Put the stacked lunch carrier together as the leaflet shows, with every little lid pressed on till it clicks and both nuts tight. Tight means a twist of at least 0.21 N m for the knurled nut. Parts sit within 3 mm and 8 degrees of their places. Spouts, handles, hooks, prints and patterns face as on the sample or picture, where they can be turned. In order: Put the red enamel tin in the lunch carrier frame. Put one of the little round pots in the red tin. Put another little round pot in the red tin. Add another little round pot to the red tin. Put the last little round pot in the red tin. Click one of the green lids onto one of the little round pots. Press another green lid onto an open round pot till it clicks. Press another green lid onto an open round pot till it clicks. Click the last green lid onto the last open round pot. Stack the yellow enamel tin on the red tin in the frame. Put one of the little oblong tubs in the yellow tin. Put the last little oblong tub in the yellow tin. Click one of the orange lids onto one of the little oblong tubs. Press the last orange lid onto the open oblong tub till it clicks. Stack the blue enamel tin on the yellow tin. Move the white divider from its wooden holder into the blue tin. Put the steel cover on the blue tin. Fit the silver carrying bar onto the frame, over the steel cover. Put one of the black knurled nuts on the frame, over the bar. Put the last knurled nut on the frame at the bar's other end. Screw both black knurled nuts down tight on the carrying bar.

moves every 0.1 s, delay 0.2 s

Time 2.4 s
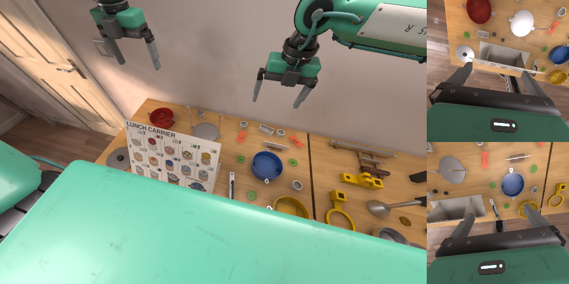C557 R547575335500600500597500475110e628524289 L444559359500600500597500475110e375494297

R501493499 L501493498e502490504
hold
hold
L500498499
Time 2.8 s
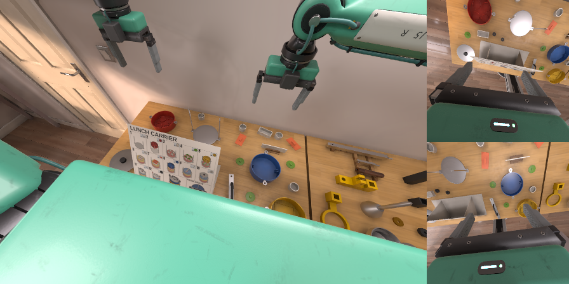C557 R547576335500600500597500475110e628523289 L444561359500600500597500475110e375494297

hold
hold
B500504500
B500514500
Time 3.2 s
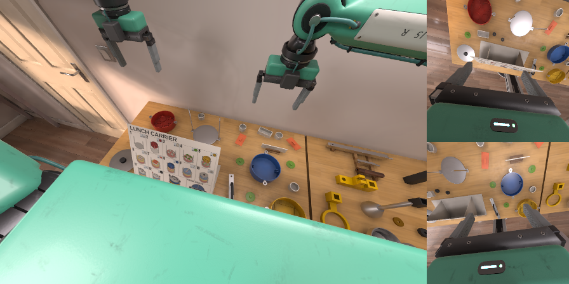C557 R547576335500600500597500475110e628523289 L444561359500600500597500475110e375493297

B500529500
B500542500
B500551500
B500555500
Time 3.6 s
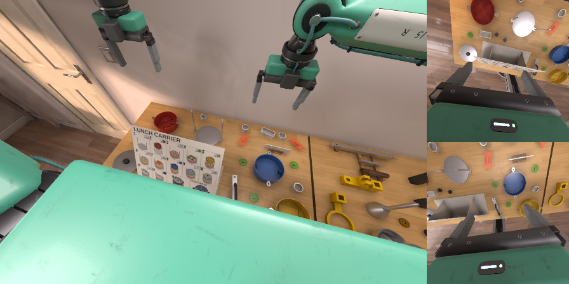C557 R546576335499600501597501475110e627523289 L443560359499600501597501475110e374493297

B500555500
B500548500
B500537500
B500523500
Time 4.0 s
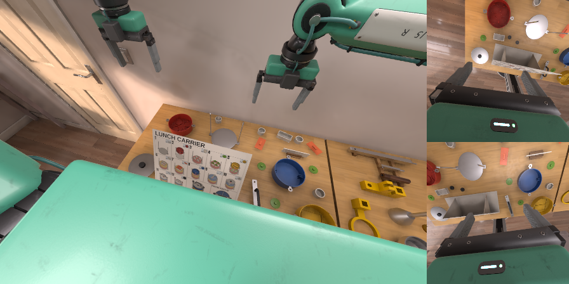C557 R547576335500600500597500475110e633523288 L444561359501600500597499475110e379493296

B500509500
hold
hold
hold
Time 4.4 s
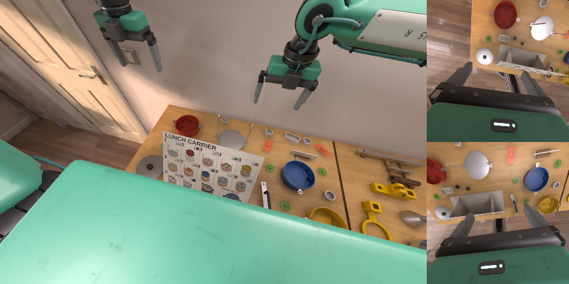C557 R548576334500600500597500475110e630523288 L445561359501600500597500475110e377493297

hold
hold
hold
hold
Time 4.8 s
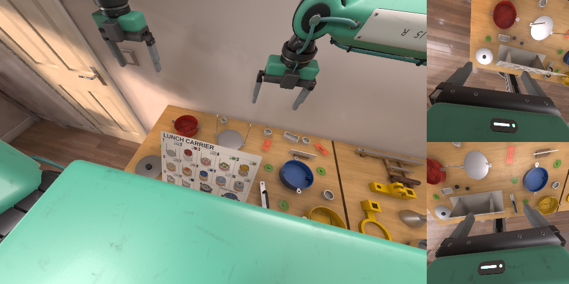C557 R547576335500600500597500475110e628523289 L444561359500600500597500475110e374493297

hold
hold
L499499499
L495499500500499500500
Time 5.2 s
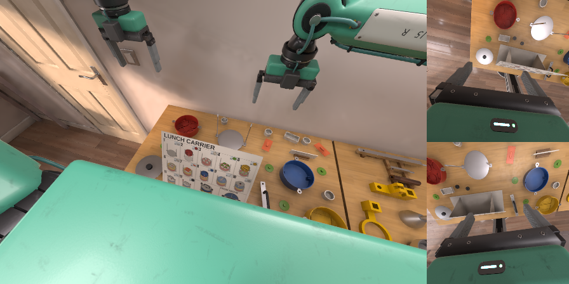C557 R547576335500600500597500475110e628523289 L444561359500600500597500475110e375493297

L491498500501498499500
L487498500501498499500e495501494
L483498501502497499500e494501492
L480497502502496499500e491503490
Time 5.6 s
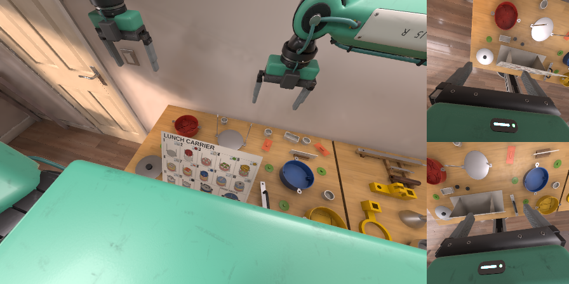C557 R547576335500600500597500475110e628523289 L441561359501600501597499477110e373494296

L476498501502496499500e489506488
L473499501502496499500e488507487
L470500501502495498500e486509485
L467502501502495497500e484511484
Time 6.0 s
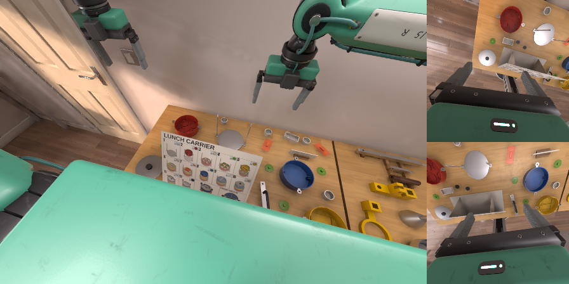C557 R547576335500600500597500475110e628523289 L432560361503600504598498482110e368496291

L466504499502494497500e483515483
L466507498501494497500e483517484
L466510497501495496500e483520484
L467513497501496496500e483522485
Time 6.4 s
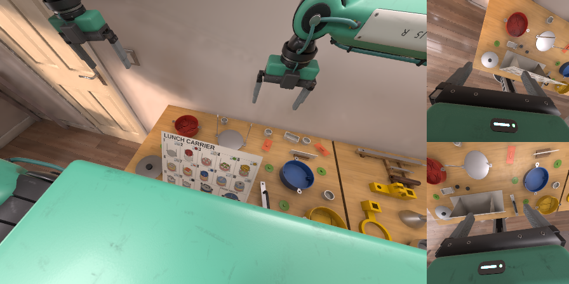C557 R547576335500600500597500475110e628523289 L417562361507600507599493490110e361502283

L469518496501497496500e483526486
L472522496500498496500e484528489
L476525496500499495500
L480529497500500495500e486534493
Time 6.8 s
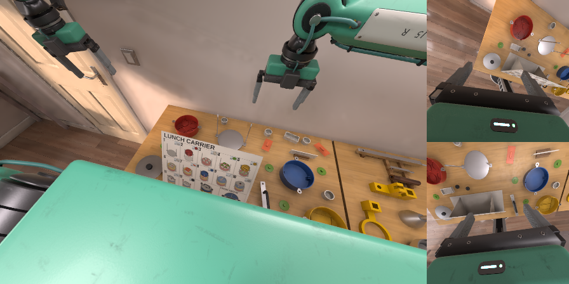C557 R547576335500600500597500475110e628523289 L403569361514599508599486495110e352513275

L486533498499502495500e488537498
L492536499499504496500e490539503
L498537500499505496500e492541506
L505537501499507496500e495541511
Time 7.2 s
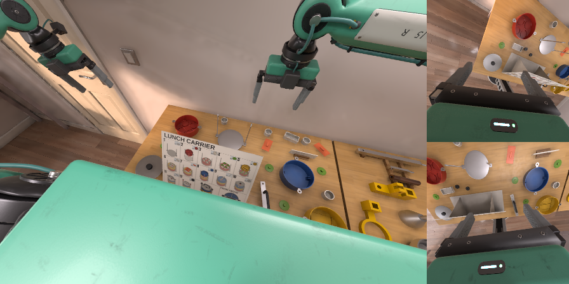C557 R547576335500600500597500475110e629523289 L396583361523597507597478494110e346527271

L512537503499509497500e498542517
L517536504500510498500e500540521
L522534506500512498500
L527532507501513499500
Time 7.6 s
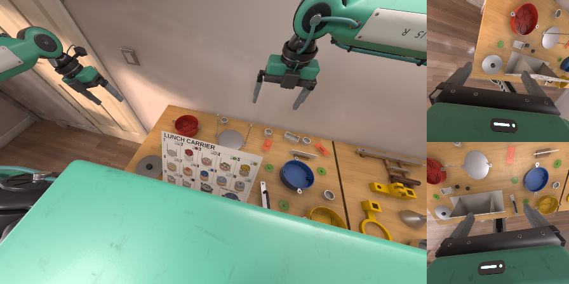C557 R547576335500600500597500475110e629523289 L398600362528596503595472483110e344544275

Re499500501 L530530507501514500500e509528528
L531525507501514501500e511523530
L533520509502515502500e514517534
L533519509502515503500e515514533
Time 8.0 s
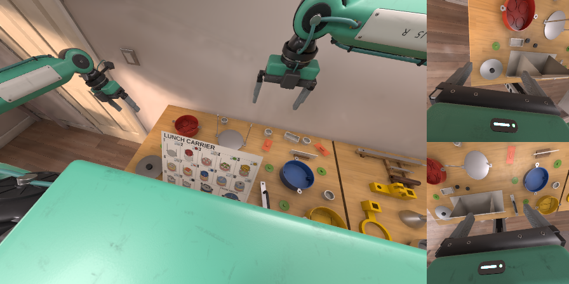C557 R547576335500600500597500475110e629523289 L409613366530595498589471465110e346557284

L531515509502515503500e516510532
L530512507502515504500e516506530
L527508507503515505500e517501530
L525506508504514505500e517499528
